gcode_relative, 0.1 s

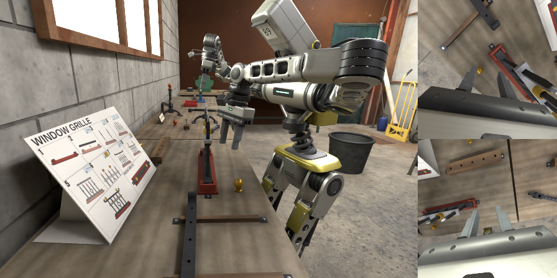R 324 -331 322, 19 -7 -98, -35 -94 0, 38. L 411 128 184, 17 -3 -99, 27 -96 8, 46. Base. Camera 729 725 408, -37 -88 -30, -92 38 1

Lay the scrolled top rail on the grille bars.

T2 G91 G1 X12.5 Y18.4 Z-8.1 A0.0 B0.7 C3.5 S46.0
